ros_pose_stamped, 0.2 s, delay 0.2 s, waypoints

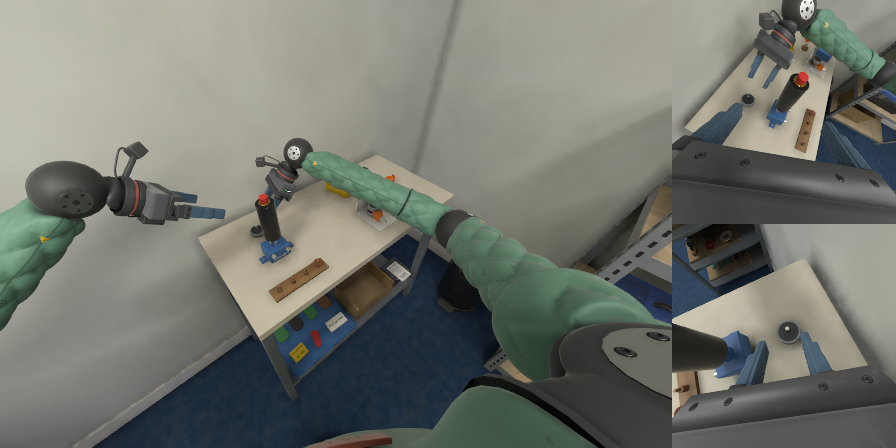R 796 -7 894, -12 63 -77, 98 18 -1, 46. L 643 116 1060, 36 -70 -62, -82 -55 14, 110. Base. Camera 142 -24 1421, 68 -23 -69, -32 -95 0
right_pose: {position: {x: 0.7958, y: -0.0072, z: 0.8938}, orientation: {x: -0.603, y: -0.722, z: -0.214, w: 0.262}}
right_gripper: {position: 0.0457}
left_pose: {position: {x: 0.6434, y: 0.1158, z: 1.0604}, orientation: {x: 0.809, y: -0.394, z: 0.352, w: 0.259}}
left_gripper: {position: 0.1100}
base: {forward: 0.0000, left: 0.0000, turn_left: 0.000}

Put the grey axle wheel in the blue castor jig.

right_pose: {position: {x: 0.7965, y: 0.0011, z: 0.8878}, orientation: {x: -0.603, y: -0.722, z: -0.216, w: 0.261}}
left_pose: {position: {x: 0.6434, y: 0.1158, z: 1.0604}, orientation: {x: 0.808, y: -0.395, z: 0.352, w: 0.259}}
base: {forward: -0.0001, left: 0.0006, turn_left: 0.000}
